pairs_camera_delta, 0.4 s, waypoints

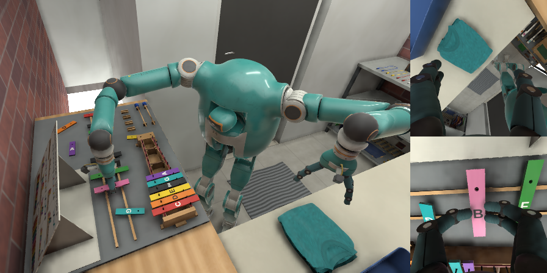R -360 191 932, -9 77 64, -43 -61 67, 19, tips 0 -19 130, 12 17 131, -12 17 131. L 356 155 733, -8 76 65, -89 -35 30, 126, tips 0 75 145, 12 -74 147, -12 -74 147. Base. Camera 1646, 8 -76 -65

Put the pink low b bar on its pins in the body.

R: position x=+33 y=-48 z=-22 rotation rx=+0.0 ry=+0.0 rz=-0.1 grip=-15 thumb thumb_x=+0 thumb_y=+8 thumb_z=-4 index index_x=+0 index_y=-7 index_z=-3 middle middle_x=+0 middle_y=-7 middle_z=-3 | L: position x=+0 y=+0 z=+0 rotation rx=+0.1 ry=+0.0 rz=+0.0
